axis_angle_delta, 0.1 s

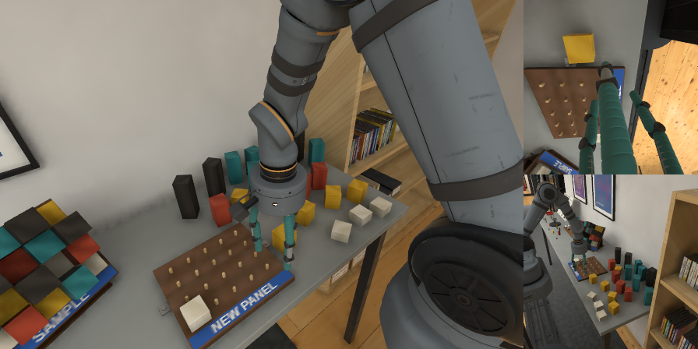R 383 143 89, 1 1 -100, -75 -66 -1, 72. Base. Camera 89 398 557, 65 -50 -57, -63 -77 -5

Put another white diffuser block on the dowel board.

position: -0.6 -5.4 -0.2; rotation: -0.87 0.46 -0.18 0.6
base: 0.0 0.0 0.0
